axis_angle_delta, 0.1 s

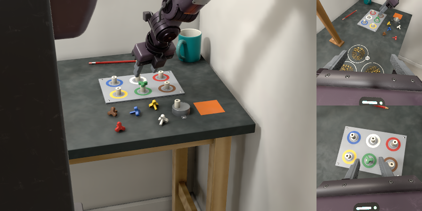R 519 -326 82, 53 15 -84, 27 -96 0, 47. L 402 82 205, 35 -72 -60, -91 -42 -2, 110. Camera -745 -58 708, 84 -20 -50, -24 -97 -1

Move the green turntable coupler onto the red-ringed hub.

right position: 0.1 0.1 -0.1
left position: 0.0 0.0 0.0; rotation: -0.32 -0.95 0.01 0.1
